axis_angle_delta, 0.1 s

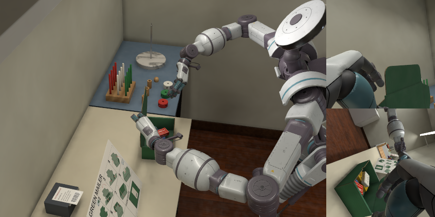R 651 -218 985, 55 29 -79, -16 96 24, 31, tips 21 32 153, 30 84 155, 6 83 154. L 766 145 1044, 18 -80 -58, -68 32 -66, 47, tips 22 -25 153, 30 -92 155, 6 -91 154. Base. Camera 635 1609 2243, 3 -80 -60, -100 -6 3

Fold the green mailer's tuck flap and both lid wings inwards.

right position: 1.3 0.2 0.4; rotation: 0.00 -0.55 0.83 7.2; gripper: 3.0; thumb: 0.0 0.0 0.0; index: 0.0 0.0 0.0; middle: 0.0 0.0 0.0
left position: 1.7 -0.6 -0.9; rotation: -0.89 0.00 0.45 5.6; gripper: 4.7; thumb: 0.0 0.0 0.0; index: 0.0 0.0 0.0; middle: 0.0 0.1 0.0
base: 0.0 0.0 0.0
